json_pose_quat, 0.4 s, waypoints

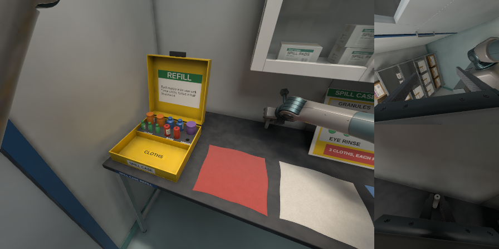R 797 -470 58, 71 -20 -68, -27 -96 0, 20. L 48 290 666, -63 24 -73, 63 -39 -67, 128. Base. Head -2 36. Camera 142 -5 515, 81 -3 -59, -4 -100 0
{"right": {"position": [0.797, -0.470, 0.058], "rotation": [0.057, 0.907, -0.126, 0.399], "gripper": 0.020}, "left": {"position": [0.048, 0.290, 0.666], "rotation": [0.285, -0.802, -0.473, 0.227], "gripper": 0.128}, "base": [0.000, 0.000, 0.000], "head": [-0.036, 0.629]}

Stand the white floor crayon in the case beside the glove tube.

{"right": {"rotation": [0.056, 0.906, -0.126, 0.400], "gripper": 0.014}, "left": {"position": [0.049, 0.290, 0.666]}}
